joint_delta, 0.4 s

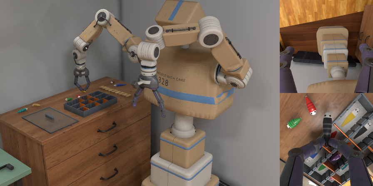R joints 9 127 -66 101 -36 21 -41, 87 -688 93, -11 -11 -99, -64 77 -1, 5, tips 0 -10 147, 0 11 147. L joints 143 -5 -125 77 -63 58 -100, 401 81 294, 0 0 -100, 0 -100 0, 126, tips 0 75 146, 0 -74 147. Torso joints 462. Base. Camera 1347 831 856, -71 -59 -38, -64 77 0

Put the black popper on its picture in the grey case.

R688574309628547482739495t500506498i500491497 L500500500500500500500500
